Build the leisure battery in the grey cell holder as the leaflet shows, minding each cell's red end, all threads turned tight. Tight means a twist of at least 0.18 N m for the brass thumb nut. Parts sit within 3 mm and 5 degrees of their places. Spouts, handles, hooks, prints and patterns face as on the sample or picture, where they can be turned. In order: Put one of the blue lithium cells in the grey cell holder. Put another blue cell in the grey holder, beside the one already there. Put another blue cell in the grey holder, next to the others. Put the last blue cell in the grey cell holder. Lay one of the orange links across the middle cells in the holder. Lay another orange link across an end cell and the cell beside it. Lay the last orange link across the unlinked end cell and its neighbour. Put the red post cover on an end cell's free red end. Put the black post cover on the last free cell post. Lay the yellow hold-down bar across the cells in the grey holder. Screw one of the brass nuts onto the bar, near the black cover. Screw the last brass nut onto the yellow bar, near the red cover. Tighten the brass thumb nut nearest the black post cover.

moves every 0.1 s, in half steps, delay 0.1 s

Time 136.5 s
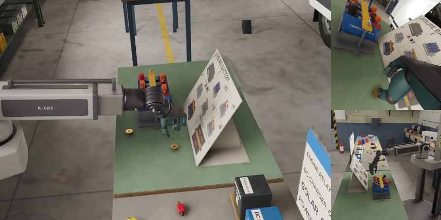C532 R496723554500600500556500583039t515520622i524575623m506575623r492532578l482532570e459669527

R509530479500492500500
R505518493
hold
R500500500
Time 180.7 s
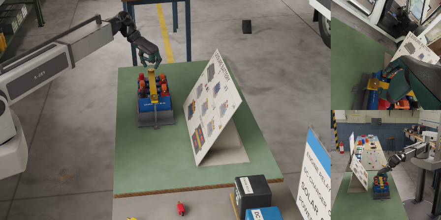C532 R475696649500600500597500475035t515522622i524572623m506572623r491531578l482532570e433647632

R509496404500426500500
R510500402502426500500
R510500402502426500500
R510500402500424500500
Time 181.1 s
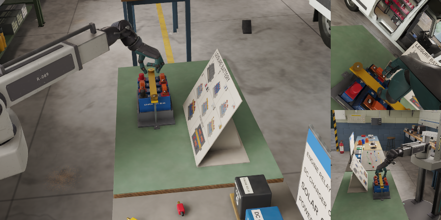C532 R477694630499600500597501525035t515522622i524572623m506572623r491531578l482532570e433646602

R509500404500424500500
R509502406500428500500
R510504414500432500500
R508508424500440500500
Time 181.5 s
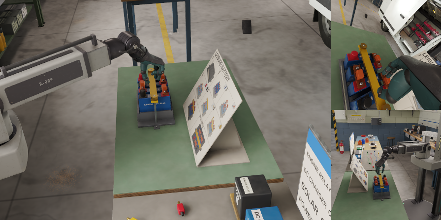C532 R478694608500600500566500575035t515522622i524572623m506572623r491531578l482532570e443646569

R508518438500450500500
R506532450500460502500t500501500m500499500
R505538468500474502500t500504500i500497500m500496500
R504536486t500505500i500496500m500495500
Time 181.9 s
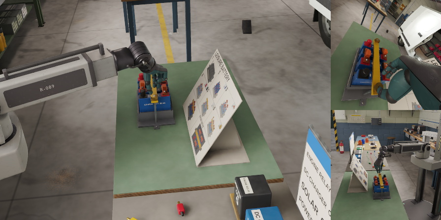C532 R479698597500600501540500592035t515522622i524572623m506572623r491531578l482532570e449649560

R501526496t500505500i500496500m500495500
R500512500t500505500i500496500m500495500
Rt500504500i500496500m500495500
Rt500502500i500496500m501500500
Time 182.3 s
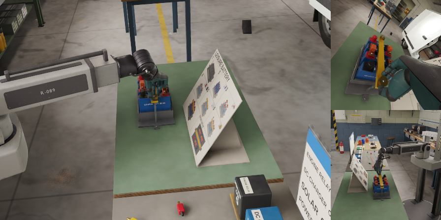C532 R479703595499600500535500594024t515528622i524567623m506566623r491531578l482532570e450653558

Rt500499500i500495500
Rt501508497i499497499m500494498
Rt502519493i498493498m499488496r500499496l501500497
Rt503523491i498491497m499487495l502499496
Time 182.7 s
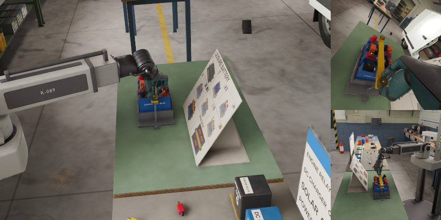C532 R479703595499600500535500594022t515529622i524565623m507566623r491531578l482532570e450653558

Rt502521492r500499496
R504500501500518500500i499490497m500487495r500499496l502499496
R506502501498546500500t502521493r500499496l501499496
R506502501498566498500i498491498r500499496l501499496
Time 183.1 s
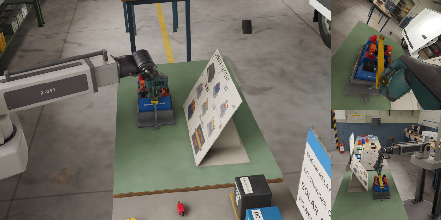C532 R479704595499600500543500590020t515529622i524564622m506565623r492530574l483531565e447653559

R506502501500574498500t504525491i498490498m499487495r500499496l501500496
R506502501500576500500t505528488i497489497m499486494r500499496
R506502499500574500500t506531487i497487497m499485494r500499496l500500498
R506502499498574498500r500499496l500500498
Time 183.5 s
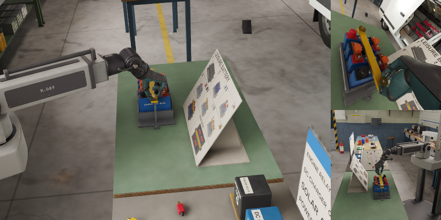C532 R479704595499600500583501556019t513529622i524563623m507564623r492529569l484530560e436653566

R506502499498574498500t507531486r500500496
R506502499498576500500t508531486r500500496l500501499
R507502497500576500500
R507502497500556500500
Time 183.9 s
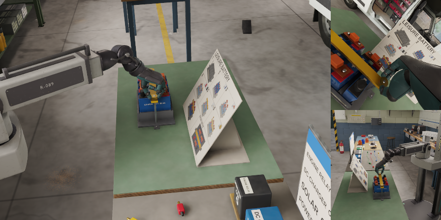C532 R479703596500600500600500507019t511529622i524563623m507564623r492528566l483530557e432653577

R504502499498528500500t510531486i498488496r500500497
hold
Rt513531486l501500500
hold
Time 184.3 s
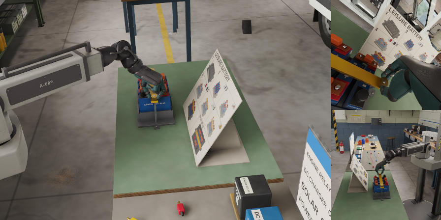C532 R479703595500600500599500489019t510529622i524562622m507564623r492528565l483531557e432653580

R507502497500510500500
R507502497500522500500
R506502499500532502500
R506502499500536502500t514531485m498485493
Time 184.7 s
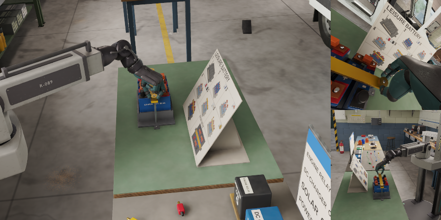C532 R479703595501600500598499482019t511529622i524563622m507563623r492528564l483531556e432654581

R504502499500536500500
R504502499498536500500
R506502499498536500500i497487496m500487494
R506502499500536502500
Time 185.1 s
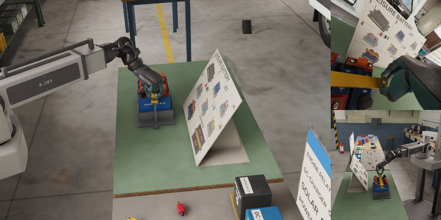C532 R479704595501600500590499456018t512529622i524563622m505563622r492528564l483531556e434654589

R506500499500536502500
R506500499500536502500
R506502499500534500500
R504502499500536500500t515531485
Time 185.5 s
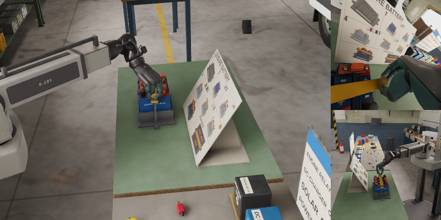C532 R479704595500600500578500437018t511529621i524563622m505563622r492528564l483531556e437653593

R502500498500498500500
hold
hold
hold
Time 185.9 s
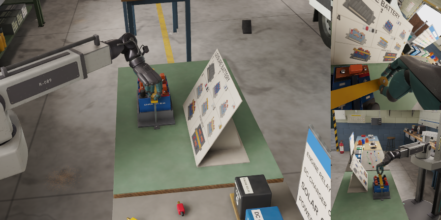C532 R479704595501600501575500434019t513530621i524564622m505563622r492528564l483531556e437654594

hold
R508500499500516502500
R510500500499530504500
R510500500499538504500
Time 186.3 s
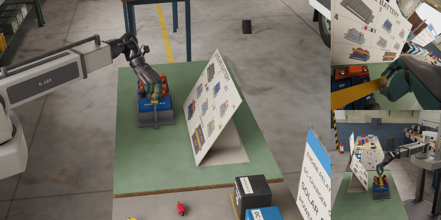C532 R479704595501600501571500429019t512530621i523563622m505563622r492528564l483531556e437653595

R508500499498540502500t516531485i498486496
R502502498500492500500
Rt518532485i498487496
R504500499
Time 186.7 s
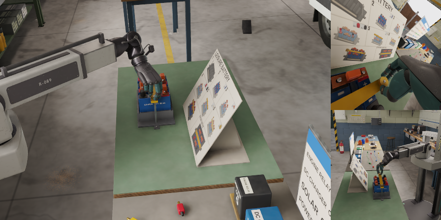C532 R479704595500600500567500426018t514530621i524564623m505563622r492528564l483531556e439653597

hold
hold
R508500499500496500500t511523491i498490497m500491496
R510500500500492500500t504507498i499497499m500497499r500500499
R510500500500492500500t500499500i500501500m500501500r500499500l499500500
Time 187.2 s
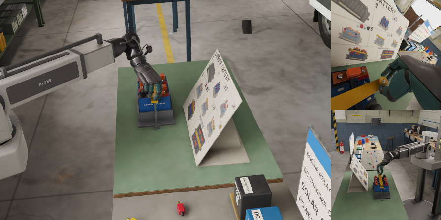C532 R479703595500600500569500427019t513529622i524563622m505563622r492528564l483531556e439653596

Rr499500500l499500500
Ri500502500m500502500r500501500l501500500
Rt503501499i500502500r500501500l501500500
Rt503499499i500504500m500504500
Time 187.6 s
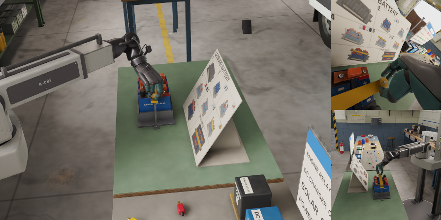C532 R480703595500600500570500429024t511525622i524564622m505564622r492528564l482531556e439653596

Rt504495499i500508500m500507500r500500503l500500505
Rt504496500r499501507
Rt503498500i500504500m501504500r499501505l500501509
Rt501499501i500503501m501504501r500500503l500500505
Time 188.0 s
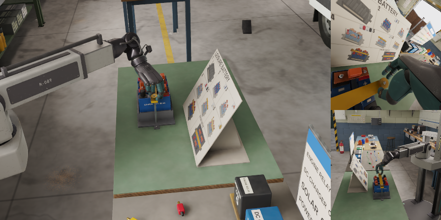C532 R480703595500600500570500429035t514521621i524572622m505570622r492529568l483531559e439653596

R502496498m501504501r500501503l500500506
R500490498r500501503l500500505
R498476498r500501503
R493458495503500496500r500501503
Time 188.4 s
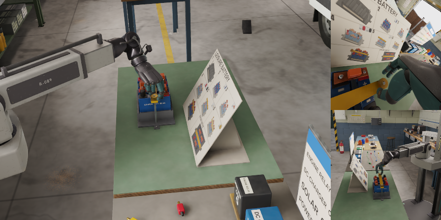C532 R480702595500600500570500429039t515520622i524575623m506575623r492530575l482531567e439651596

R482438487508500489500t500496500i499504500m500504500r499501503l500501502
R469430479511500482500t500495500i499505500m500505500l500501502
R469432477511500480500
R473440479511500482500l500501502
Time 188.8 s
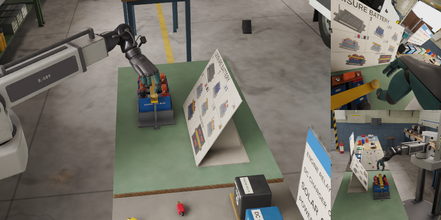C532 R475689592510599506570497429047t515517622i523579623m506579623r491531578l482531569e429642589

R480454485510502485500
R485466490508500489500
R495482495
hold
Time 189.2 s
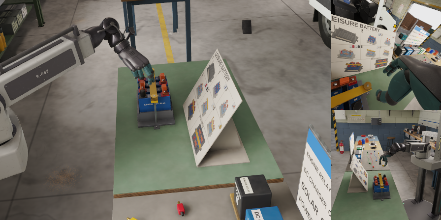C532 R472681590519598512570495428049t515515622i523580623m506580623r491532579l482532570e423638585

hold
hold
hold
R502500498
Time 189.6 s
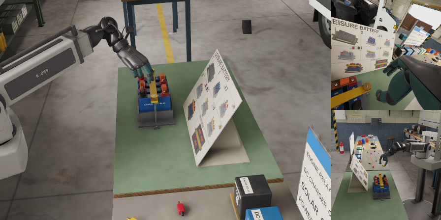C532 R472680590519597512570495429049t515515622i523580623m506580623r491532579l482532570e422637584

hold
hold
hold
hold
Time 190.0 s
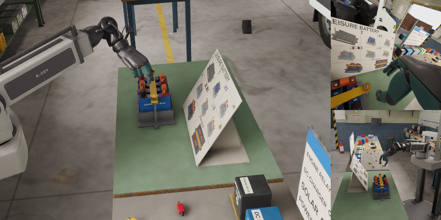C532 R472680590519597512570495429049t515515622i523580623m506580623r491532579l482532570e422637584

done
